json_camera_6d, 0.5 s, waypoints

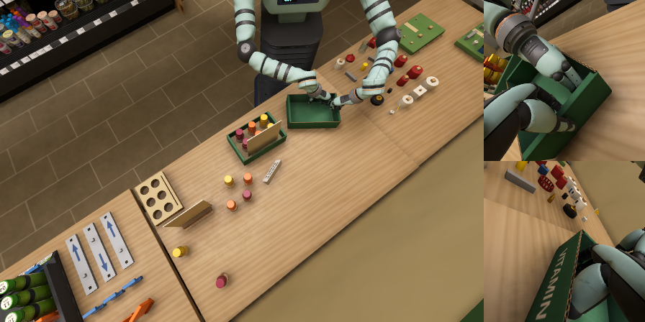R 385 -281 1070, 8 32 94, 98 14 -13, 62, tips 13 -12 102, 12 90 103, 5 37 62. L 448 -241 1018, 22 33 92, 97 2 -24, 0, tips 12 -37 105, 13 -54 103, 5 -38 49. Base. Camera 956, -6 -32 -95
{"right": {"position": [0.385, -0.281, 1.070], "rotation": [0.171, -0.937, 0.303, 0.982, 0.137, -0.133], "gripper": 0.062, "thumb": [0.013, -0.012, 0.102], "index": [0.012, 0.090, 0.103], "middle": [0.005, 0.037, 0.062]}, "left": {"position": [0.448, -0.241, 1.018], "rotation": [0.096, -0.943, 0.320, 0.971, 0.017, -0.240], "gripper": 0.000, "thumb": [0.012, -0.037, 0.105], "index": [0.013, -0.054, 0.103], "middle": [0.005, -0.038, 0.049]}, "base": [0.000, 0.000, 0.000]}

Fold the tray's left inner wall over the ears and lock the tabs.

{"right": {"position": [0.390, -0.279, 1.075], "rotation": [0.165, -0.939, 0.301, 0.979, 0.119, -0.165], "gripper": 0.047, "thumb": [0.012, -0.001, 0.104], "index": [0.017, 0.104, 0.096], "middle": [0.005, 0.037, 0.062]}, "left": {"position": [0.448, -0.237, 1.032], "rotation": [0.098, -0.945, 0.312, 0.966, 0.015, -0.256], "gripper": 0.000, "thumb": [0.015, -0.055, 0.098], "index": [0.014, -0.049, 0.103], "middle": [0.005, -0.038, 0.052]}, "base": [0.000, 0.000, 0.000]}
